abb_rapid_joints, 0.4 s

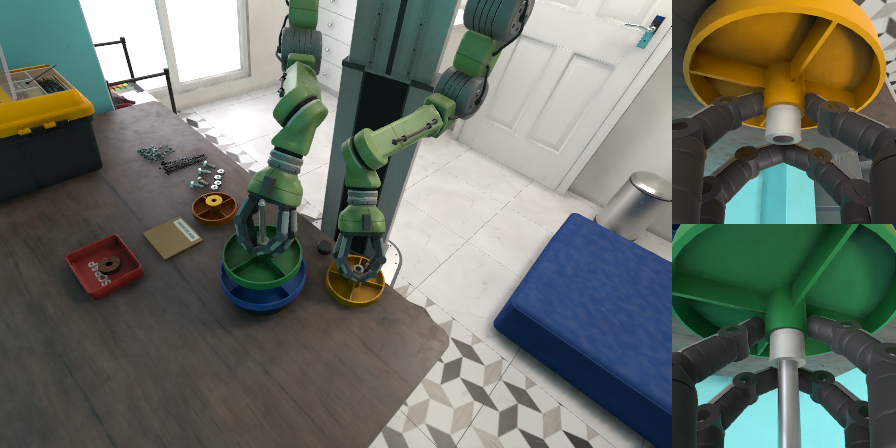R joints -27 -8 27 78 142 77 97, 561 -23 126, 59 1 -81, -2 100 0, 23, tips 19 -18 146, 18 21 147, -18 7 142, -18 -7 142. L joints -25 -17 14 88 126 78 130, 464 155 43, 51 29 -81, -50 87 0, 19, tips 19 17 146, 18 -18 147, -18 -5 142, -18 5 142. Torso joints 801. Base. Camera 932 227 632, -69 -21 -69, -40 91 12
T_ROB_R: MoveAbsJ [-27.3,-7.8,27.2,78.5,141.6,77.4,96.5], vmax, fine, tool0;
T_ROB_R: g_MoveTo 23.3;
T_ROB_R: Set_thumb [18.7,-18.0,146.5];
T_ROB_R: Set_index [18.4,21.3,147.2];
T_ROB_R: Set_middle [-18.4,6.5,142.1];
T_ROB_R: Set_ring [-18.4,-7.4,141.8];
T_ROB_L: MoveAbsJ [-24.5,-16.8,14.1,88.3,126.4,78.5,130.0], vmax, fine, tool0;
T_ROB_L: g_MoveTo 19.0;
T_ROB_L: Set_thumb [18.8,17.2,146.2];
T_ROB_L: Set_index [18.4,-17.8,146.6];
T_ROB_L: Set_middle [-18.4,-5.0,141.5];
T_ROB_L: Set_ring [-18.4,4.9,141.6];
Set_torso [800.9];
Set_base [0.0,0.0,0.0];

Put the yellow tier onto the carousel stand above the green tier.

T_ROB_R: MoveAbsJ [-27.6,-8.5,27.6,79.2,141.3,78.0,96.4], vmax, fine, tool0;
T_ROB_R: g_MoveTo 39.8;
T_ROB_R: Set_thumb [18.7,-27.2,146.4];
T_ROB_R: Set_index [18.4,31.1,146.7];
T_ROB_R: Set_middle [-18.4,23.3,145.2];
T_ROB_R: Set_ring [-18.4,-22.2,144.9];
T_ROB_L: MoveAbsJ [-24.5,-16.8,14.1,88.4,126.4,78.6,130.0], vmax, fine, tool0;
T_ROB_L: g_MoveTo 4.4;
T_ROB_L: Set_thumb [18.7,-11.4,132.1];
T_ROB_L: Set_index [18.4,22.3,123.5];
T_ROB_L: Set_middle [-18.4,17.8,127.9];
T_ROB_L: Set_ring [-18.4,-17.9,127.9];
Set_base [0.1,0.0,0.0];
